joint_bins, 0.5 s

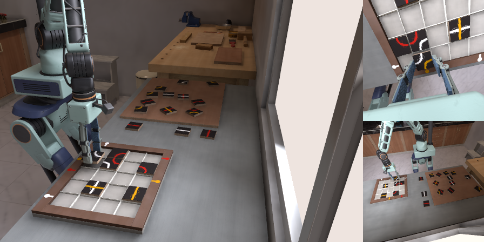R joints 37 38 -15 107 15 38 -62, 340 -361 57, 0 1 -100, 1 -100 -1, 54. Torso joints 356. Base. Camera 761 -1087 573, -17 88 -45, 98 19 2

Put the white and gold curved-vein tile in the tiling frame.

129 131 129 127 129 126 127 88 128 128 128 128
